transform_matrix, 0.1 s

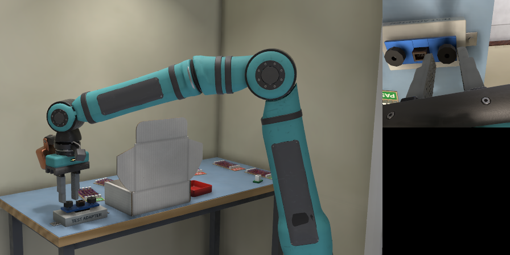R 720 29 71, 0 1 -100, 46 89 0, 30. Camera 77 1273 498, 23 -96 -17, -97 -24 2
matrix: -0.890 0.455 -0.002 0.720 0.455 0.890 0.005 0.029 0.004 0.004 -1.000 0.071; gripper: 0.030

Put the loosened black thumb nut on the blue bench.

matrix: -0.483 0.875 0.000 0.720 0.875 0.483 -0.003 0.029 -0.003 -0.002 -1.000 0.071
